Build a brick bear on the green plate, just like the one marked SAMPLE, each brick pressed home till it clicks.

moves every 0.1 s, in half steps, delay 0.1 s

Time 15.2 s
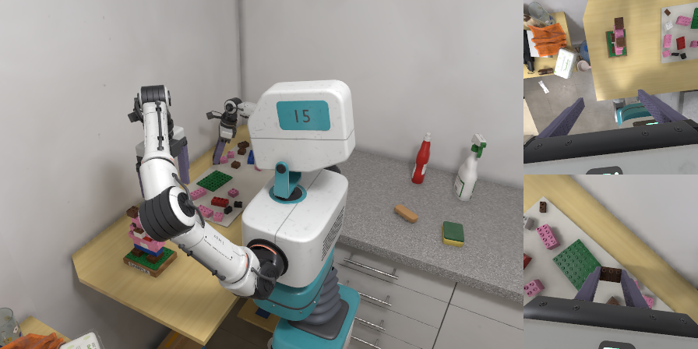C533 R446732638467594494481500598046e533670604 L437655469500600500546500589128e453616401

R492520388498408500500
R493524412500430500500
R494528440500456500500
R495518468498480500500
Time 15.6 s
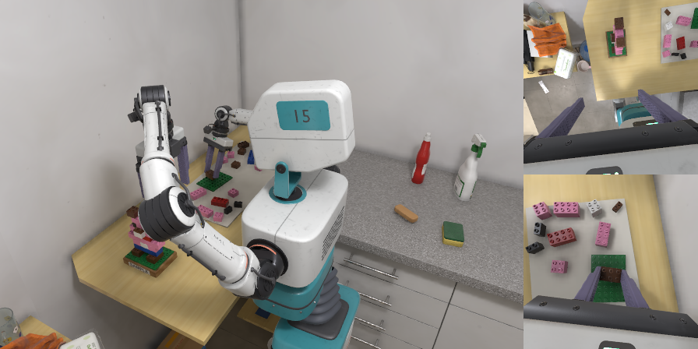C533 R444736615477594475425500567046e529673603 L437655469500600500546500589128e453616401

hold
R500500502500500500500
hold
hold
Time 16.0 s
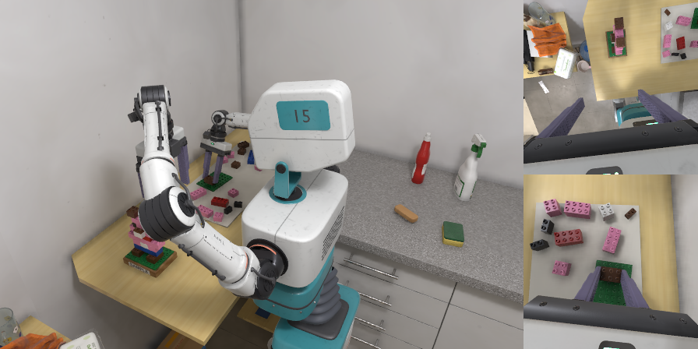C533 R443739611480594472420500559046e527674603 L437655469500600500546500589128e453616401

R500502500
R502506500e502496500
R502508500e502496500
R500506500
R500508500
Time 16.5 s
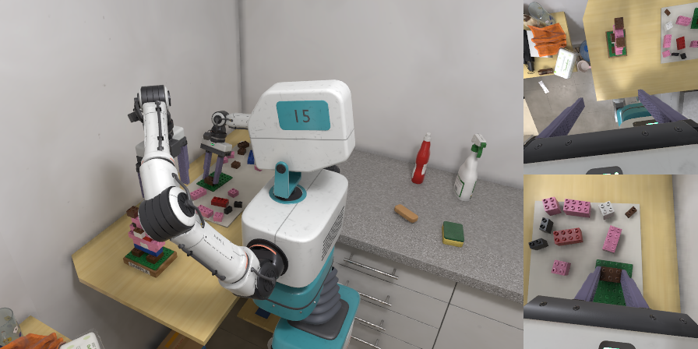C533 R444740611480594473420500560046e527673603 L437655469500600500546500589128e453616401

R500512500
R502526502500500498500
R504542504500500496500
R504542504
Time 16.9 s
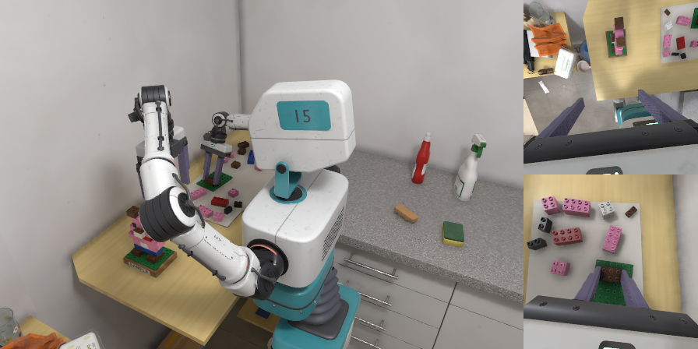C533 R443741611479594473420500559046e527674603 L438655469500600500546500589128e453616401

R504540504500500494500
hold
hold
R502520502500500496500
R500504502502500498510
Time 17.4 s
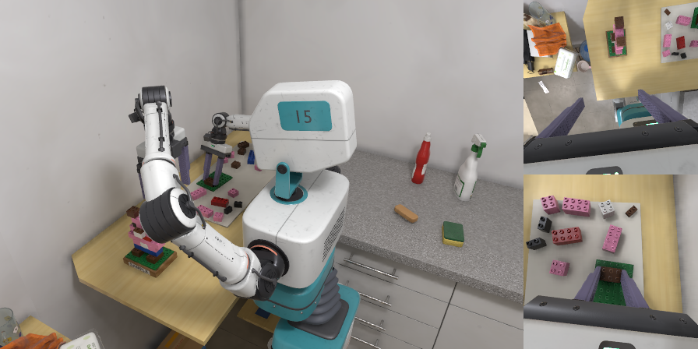C533 R443741611479594472420500559046e527674603 L438655468500600501546500589128e453616401

R500500500
hold
R500500500500500500500
R500496502
